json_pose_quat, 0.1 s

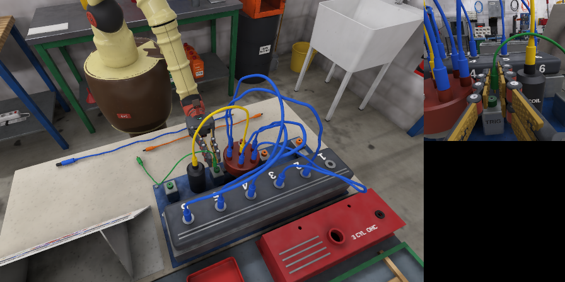R 551 426 119, 95 32 1, 32 -95 0, 11. Base. Camera 949 444 659, -65 -3 -76, -3 100 -2
{"arm": {"position": [0.551, 0.426, 0.119], "rotation": [0.115, -0.695, -0.111, -0.701], "gripper": 0.011}, "base": [0.000, 0.000, 0.000]}

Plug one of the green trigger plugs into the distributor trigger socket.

{"arm": {"position": [0.551, 0.430, 0.116], "rotation": [0.125, -0.693, -0.120, -0.699], "gripper": 0.000}}
